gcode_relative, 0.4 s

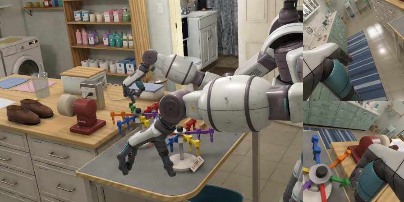R 840 -273 212, -1 0 -100, 90 43 0, 0, tips 30 54 100, 26 59 154, 9 55 93. L 422 601 336, 0 0 -100, -100 0 0, 119, tips 21 14 152, 30 -130 154, 6 -130 154. Base. Camera 2 1582 952, 35 -87 -35, -94 -33 -9

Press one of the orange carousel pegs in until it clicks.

T1 G91 G1 X9.3 Y24.5 Z4.8
